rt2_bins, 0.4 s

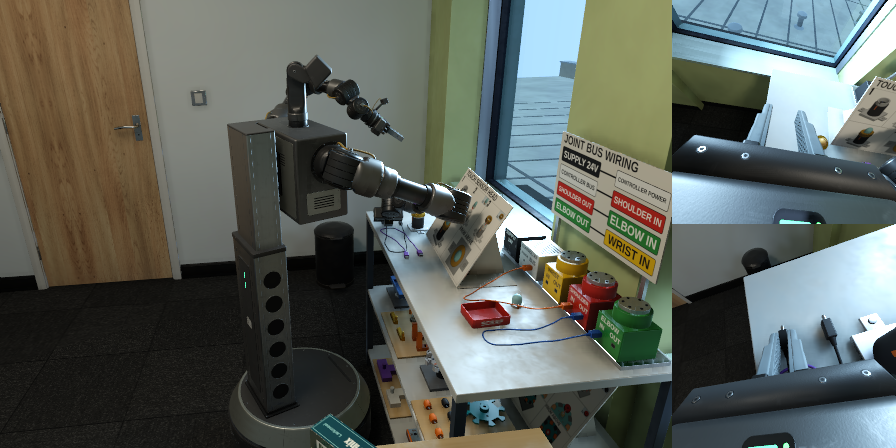R 453 80 821, 37 69 -62, 88 -47 0, 12. L 580 179 1129, 74 -35 -58, -42 -91 0, 33. Base. Camera -636 -1523 1601, 44 82 -38, 88 -48 -2

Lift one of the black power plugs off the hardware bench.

0 120 122 137 129 127 91 255 128 128 128 128 128 128 179 128 128 128
